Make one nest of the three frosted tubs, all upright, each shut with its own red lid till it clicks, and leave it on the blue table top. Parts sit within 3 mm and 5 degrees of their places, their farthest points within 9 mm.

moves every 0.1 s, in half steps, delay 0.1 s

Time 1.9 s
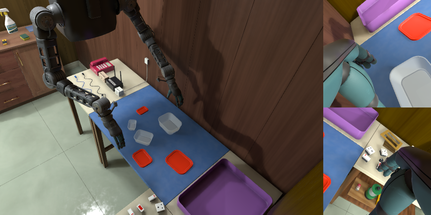C545 R453759442501600500563499423096t515488623i521606624m504606625r487607622e359706507 L538773541499600499436500577096t515512623i521394624m504394625r487393622e485697637

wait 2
Ri501500500r500489501
Ri502500500m501500500r500458494
Ri502500500m502500500r502437467
Rm502500500r503450447
Rr502478458
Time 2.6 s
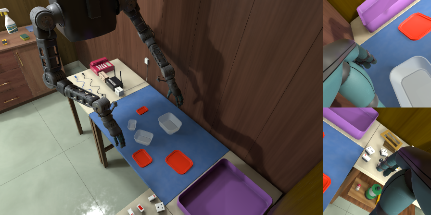C545 R453759442501600500563499423096t515488623i523605624m505606625r488562613e359706507 L538773541499600499436500577096t515512623i521394624m504394625r487393622e485697637

Rr501496480
Rr500499493
Rt500501500i501499500m500499500r500500494
R503496516t500512501i500487501m500488500r500501496e493500498 L506482486496500499500
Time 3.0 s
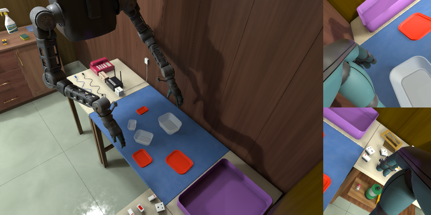C545 R453759442501600500563499423096t515488623i523606624m506606625r490539570e359706507 L538773541499600499436500577096t515512623i521394624m504394625r487393622e485697637

R507490540500502500500i500492501e485500500 L514456463488500495500
R515484565500506500500t500507501i500494501m500489500e487502514 L520436446483500492500
R519478588500508500500t500504500i500497500e489504520 L519432444483500492500
R522476604500508500500t500510501i500493500m500496500r500500499e491506526 L520430448484500494500
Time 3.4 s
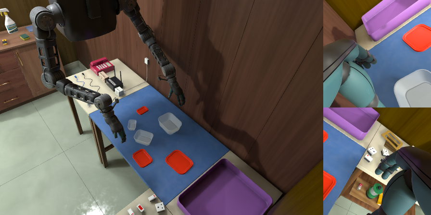C545 R455757450501600500562499421081t515499624i523596626m506594625r490540566e357706508 L541765534502600492436508577096t515512623i521394624m504394625r487393622e485697636

R520476605500508500500t500502500i500497500m500499500r500499500e495504520 L518428449484500494500
R522474604500508500500t500510500i500497500m500495499r500500499e500502508 L517426451483500492500
R522474604500506500500t500497500i500501500m500501500r500500501e506502505 L516426454483500492500
R522476604500506500500e513500496 L512424457483500492500
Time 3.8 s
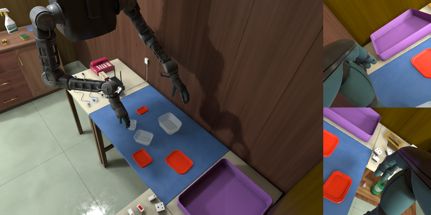C545 R460752473501600499557499418071t515505625i523591626m506591625r490540566e355707512 L545750522507598480437520575096t515512623i521394624m504394625r487393622e488698632

R522476604500508500500e521498492 L513422459481500493500
R521476602500508500500t500497499e529502513 L513422459481500493500
R522476606500506500500i500501500e535506540 L512420463483500492500
R522476606500506500500e536506554 L509418468483500492500
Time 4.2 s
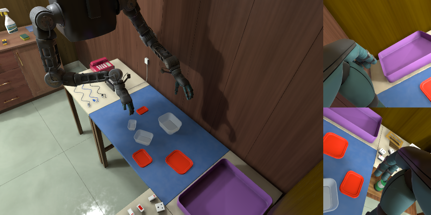C545 R465746495501600499552498415075t515502625i523592626m506592625r490540567e359707513 L548733512512594467439533572096t515512623i521394624m504394625r487393622e489698628

R522476604501508502500e538504558 L508418469483502492500
R520478605501508502500e540502559 L506418469483502492500
R522476604500508500500e545498539 L507416473483500492500
R521478602500508500500e555492509 L503416474483500492500
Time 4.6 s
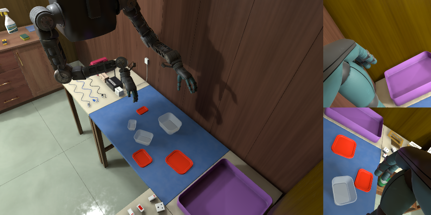C545 R469741518501600498547498412076t515501624i523592626m506592625r490540567e368708525 L550714505517588456441545567096t515512623i521394624m504394625r487393622e491698625

R522480596500506500500e562488492 L502414477483502492500
R517486580500506500500e558486492 L500412479481502493500
R512492561e546488495 L499414484481500493500
R506498536e529492498 L497414484483500490500
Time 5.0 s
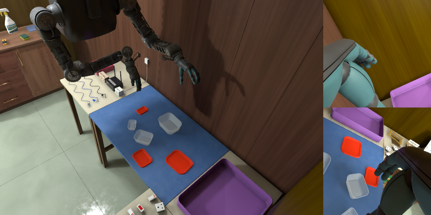C545 R474737539501600498542498409076t515501624i523592626m506592625r490540567e380706526 L551695500522581445445557561096t515512623i521394624m504394625r487393622e493698621

R502500514e512496499 L496412487483502490500
L495412491483502492500
R500500500 L494412493483502492500
L490414495483502490500
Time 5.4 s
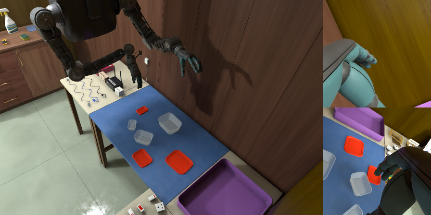C545 R475737544501600498542498409076t515501624i523592626m506592625r490540567e384705525 L550676496526571435449567553096t515512623i521394624m504394625r487393622e495697617

R500500500500502500500 L489412497483500490500
L488412501483500490500
L487412504481502491500
L485414506481502491500
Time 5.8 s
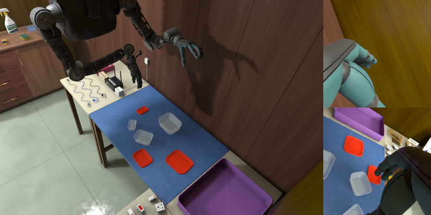C545 R475737544501600498541498409076t515501624i523592626m506592625r490540567e384705526 L548656496530560426454577544096t515512623i521394624m504394625r487393622e497697613

L482414509483502490500
L481416512483502490500
L479416514483502490500
L481428514485500492500
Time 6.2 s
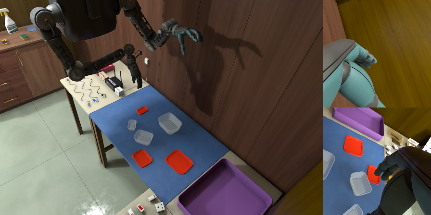C545 R475737544501600498541498409076t515501624i523592626m506592625r490540567e384705526 L544637497533547418460585534096t515512623i521394624m504394625r487393622e499696609

L484444511488500493500
L490468507493502496500
L497488503
hold
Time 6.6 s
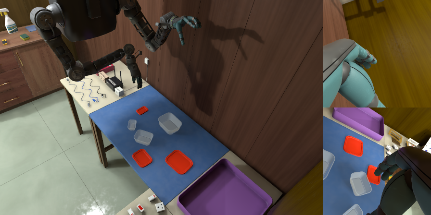C545 R475737544501600498541498409076t515501624i523592626m506592625r490540567e384705526 L541624500534538414465590526096t515512623i521394624m504394625r487393622e500695606

L500500500
hold
Re506498486 L500500500
Re517494466
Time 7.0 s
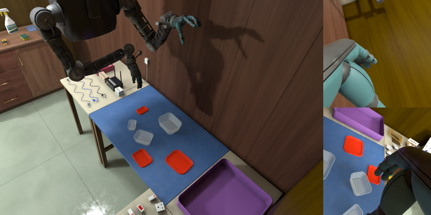C545 R475737544501600498541498409076t515501624i523592626m506592625r490540567e384705526 L541624500534538414465590526096t515512623i521394624m504394625r487393622e500695606

Re525488455
Re528484452
Re525484457
hold
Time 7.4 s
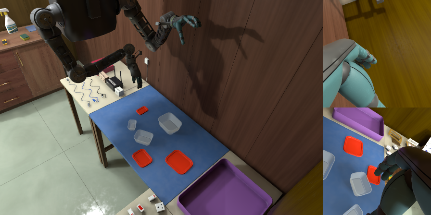C545 R475737544501600498541498409076t515501624i523592626m506592625r490540567e388703517 L541624500534538414465590526096t515512623i521394624m504394625r487393622e500695606

R500500500
hold
hold
hold
B500500509
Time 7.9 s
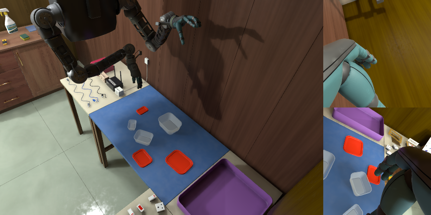C545 R475737544501600498541498409076t515501624i523592626m506592625r490540567e390702515 L541624500534538414465590526096t515512623i521394624m504394625r487393622e500695606

B500500524
B501500541
B501500554
B501500562
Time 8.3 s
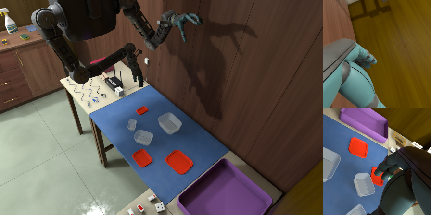C545 R477737549501600498547498412076t515501624i523592626m506592625r490540567e394702514 L546624509539538416463590524096t515512623i521394624m504394625r487393622e498695613

B500500563
B500500558
B501500547
B501500531
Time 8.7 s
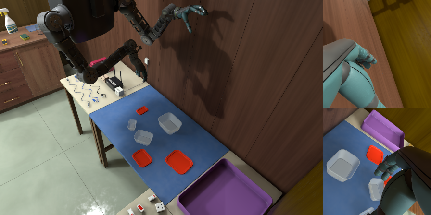C545 R480737563501600498562498422076t515501624i523592626m506592625r490540567e406702514 L556624537554538425460590517096t515512623i521394624m504394625r487393622e490695630

B500500513
hold
hold
hold
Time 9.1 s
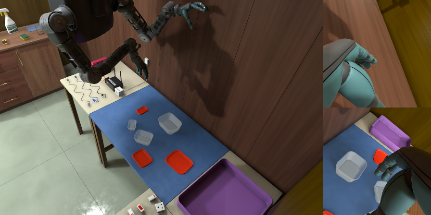C545 R481737567501600498567498426076t515501624i523592626m506592625r490540567e409702514 L558624546558538428459590514096t515512623i521394624m504394625r487393622e487695635

hold
hold
R500502500 L500502500
R500508500e500508500 L500508500e500508500
R500518500e500518500 L500518500e500518500
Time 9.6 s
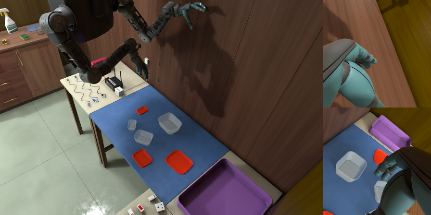C545 R481737567501600499567498425076t515501624i523592626m506592625r490540567e409702514 L558624545558538428459590514096t515512623i521394624m504394625r487393622e487695634

R500526500e500528500 L500528500e502528499
R500534500e500536500 L500534500e502536499
R500542500e500542500 L500542500e500542500
R500550500e498544501 L500550500e494546502
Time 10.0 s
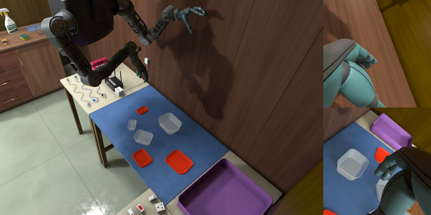C545 R481744567501600499567498426076t515501624i523592626m506592625r490540567e409707514 L558631545558538428459590514096t515512623i521394624m504394625r487393622e487701635

R500552500e498542501 L500550500e492546502
R500544500e500540500 L500544500e496542501
R500538500e500540500 L500540500e501540502
R500540500e500542500 L500540500e501540502
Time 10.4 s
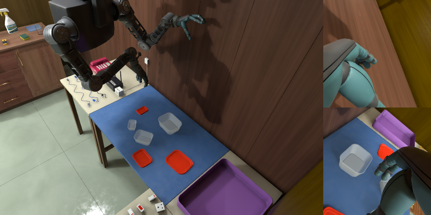C545 R481754567501600499567498425076t515501624i523592626m506592625r490540567e409717514 L558641545558538428459590514096t515512623i521394624m504394625r487393622e486710635

R500542500e500542500 L500542500e500542500
R500542500e500542500 L500542500e500542500
R500540500e500542500 L500540500e500542500
R500542500e500542500 L500542500e500542500
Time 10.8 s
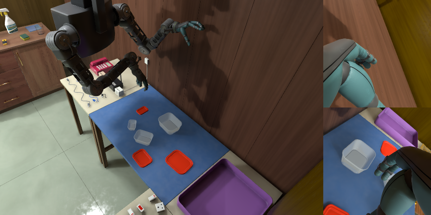C545 R481763567501600499567498425076t515501624i523592626m506592625r490540567e409726514 L558650545558538428459590514096t515512623i521394624m504394625r487393622e486719635

R500544500e500542500 L500544500e498542501
R500542500e500542500 L500542500e500542500
R500540500e500542500 L500540500e500542500
R500538500e500542500 L500538500e502540499
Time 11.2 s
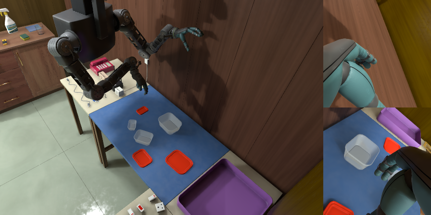C545 R481773567501600499567498426076t515501624i523592626m506592625r490540567e409735514 L558660545558538428459590514096t515512623i521394624m504394625r487393622e485729635

R500540500e500540500 L500540500e500540500
R500540500e500540500 L500540500e500540500
R500540500e500540500 L500540500e500540500
R500540500e500540500 L500540500e500540500
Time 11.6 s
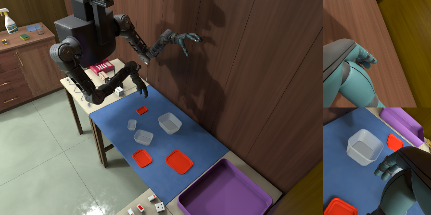C545 R481781567501600499567498426076t515501624i523592626m506592625r490540567e409744514 L558668545558538428459590514096t515512623i521394624m504394625r487393622e486738635

R500540500e500540500 L500540500e500540500
R500540500e500540500 L500540500e500540500
R500540500e500540500 L500540500e500540500
R500538500e502540499 L500538500e502540499
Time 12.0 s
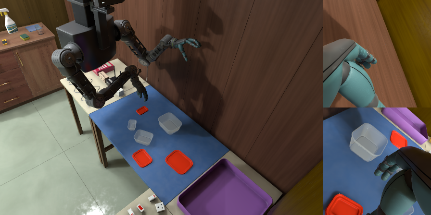C545 R481790567501600499567498426076t515501624i523592626m506592625r490540567e409752514 L558677545558538428459590514096t515512623i521394624m504394625r487393622e485746635

R500538500e502540499 L500540500e502540499
R500538500e500540500 L500538500e502540499
R500536500e501540502 L500534500e504538499
R500528500e502538501 L500526500e510534497
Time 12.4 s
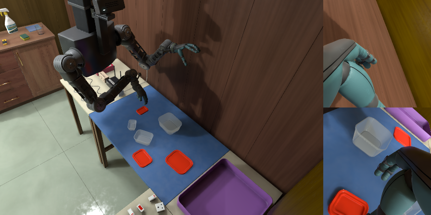C545 R481798567501600499567498426076t515501624i523592626m506592625r490540567e409761514 L558686545558538428459590514096t515512623i521394624m504394625r487393622e486755635

R501516502e504526499 L500518500e506524498
R500506500 L500508500
R500502500
hold
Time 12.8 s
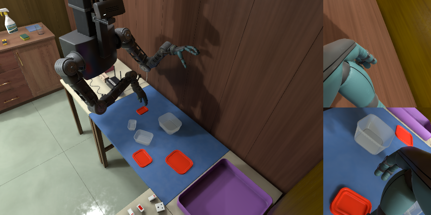C545 R481801567502600499567498426076t515501624i523592626m506592625r490540567e409767514 L558688545558538428459590514096t515512623i521394624m504394625r487393622e487760634

hold
R500502500
hold
R500512500
R499528498
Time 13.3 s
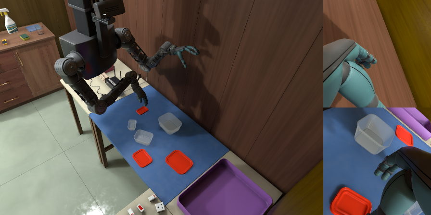C545 R481802567501600499567498426076t515501624i523592626m506592625r490540567e409767514 L558689545558538428459590514096t515512623i521394624m504394625r487393622e487760634

R499542496
R499550498
R499546498
R499534498
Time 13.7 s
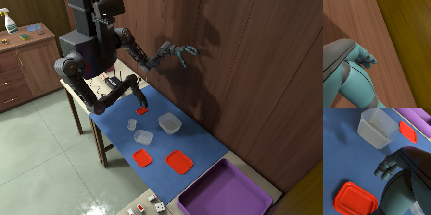C545 R481811567501600498567498425076t515501624i523592626m506592625r490540567e407767514 L558689545558538428459590514096t515512623i521394624m504394625r487393622e487760634

R501520498
hold
hold
R503524503
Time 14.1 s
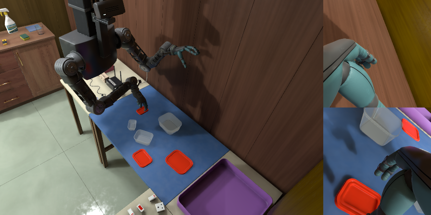C545 R481814566501600499567498426076t515501624i523592626m506592625r490540567e406768514 L558689545558538428459590514096t515512623i521394624m504394625r487393622e487760634

R506546507
R504542507
R501528504e503500503
R500522500e504500499
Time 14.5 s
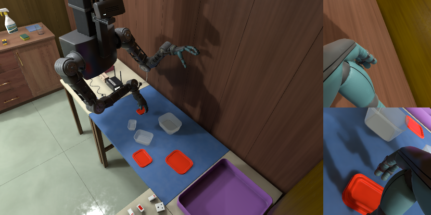C545 R482822568501600498567498425076t515501624i523592626m506592625r490540567e406768516 L558689545558538428459590514096t515512623i521394624m504394625r487393622e487760634

R500518500
R500510500
hold
Rt502501501
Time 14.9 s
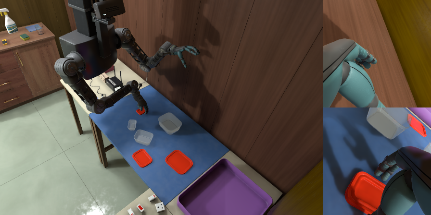C545 R483824568501600499567498426077t513500624i523592626m506592625r490540567e407768516 L558689545558538428459590514096t515512623i521394624m504394625r487393622e487760634

hold
Rt503501501
R496506499m501501500
R496502499t502506500i500495500m501494500
Rt501511500i500489500m500488500
Rt500511500i500489500
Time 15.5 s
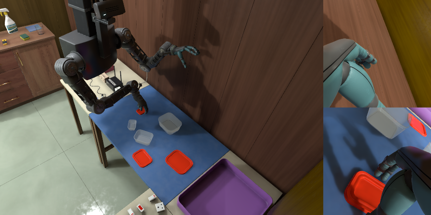C545 R482824568501600499567499426072t515502624i523589626m507589625r490540567e406768516 L558689545558538428459590514096t515512623i521394624m504394625r487393622e487760634

Rt500510500i500497500m500495500
Rt501500500i500497500m500498500
Rt501502500i500500499m500499500r500500499
Ri500499500r500500498
R500502500t500503500
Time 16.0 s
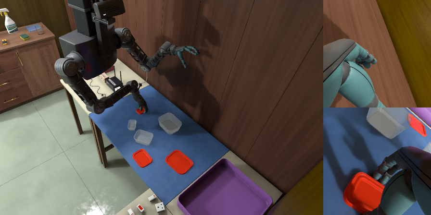C545 R482824567501600499567499426061t515505624i523582625m506582625r490540566e406768516 L558689545558538428459590514096t515512623i521394624m504394625r487393622e487760634

R500498500i500499500m500499500r500500498
R500492500
R500484500m500498500
R500474500500500500500
R500468500
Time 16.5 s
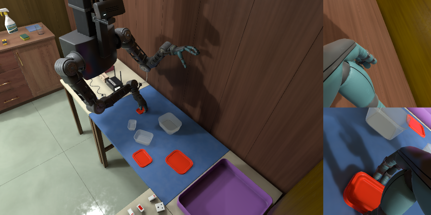C545 R482822568501600499567498426061t515506624i523582625m506582625r490540564e407768516 L558689545558538428459590514096t515512623i521394624m504394625r487393622e487760634

R499476498
hold
hold
hold
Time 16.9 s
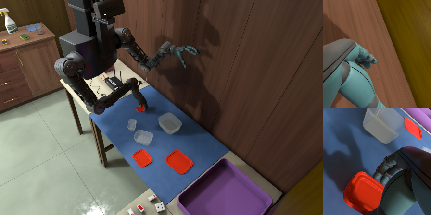C545 R482818567501600499567498426060t515506624i523582625m506581626r490540564e407768515 L558689545558538428459590514096t515512623i521394624m504394625r487393622e487760634

R495492483500492500500
R489482464498482501500
R481478441498474501500e482496416
R476478430499466502500e474490397
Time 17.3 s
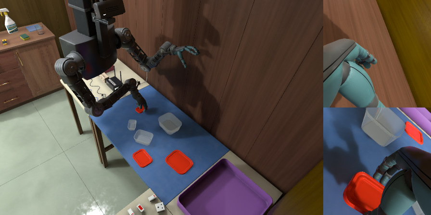C545 R480815562501600498573498432060t515506624i523582625m506581626r490540564e405768510 L558689545558538428459590514096t515512623i521394624m504394625r487393622e487760634

R475480422499464502500e468484389
R475484422499464502500e462476392
R473486422499464502500e459468395
R473488422499462502500e456460398
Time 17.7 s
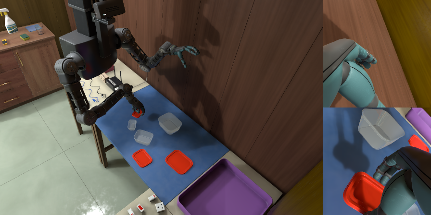C545 R475811546501600497589498454060t515506624i523582625m506581626r490540564e399765487 L558689545558538428459590514096t515512623i521394624m504394625r487393622e487760634

R475494422499462502500e453452403
R476496424500464500500e451446410
R474502426501466502500e451442418
R476508432499468502500e455444432
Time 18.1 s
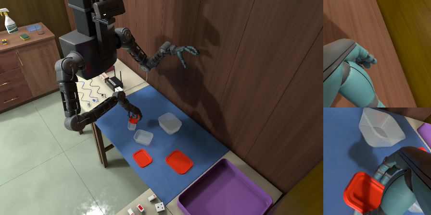C545 R469809529501600496598499480060t515506624i523582625m506581626r490540564e388755466 L558689545558538428459590514096t515512623i521394624m504394625r487393622e487760634

R484512444499474502500
R489514462500482500500
R493510481
R496504495500498500500
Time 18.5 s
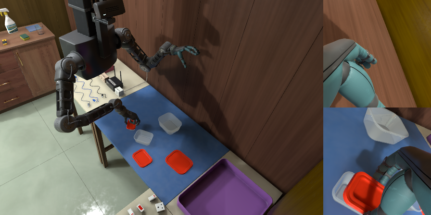C545 R466812518501600496600499498060t515506624i523582625m506581626r490540564e380745455 L558689545558538428459590514096t515512623i521394624m504394625r487393622e487760634

hold
R502500499
hold
hold
R502504514499500502500
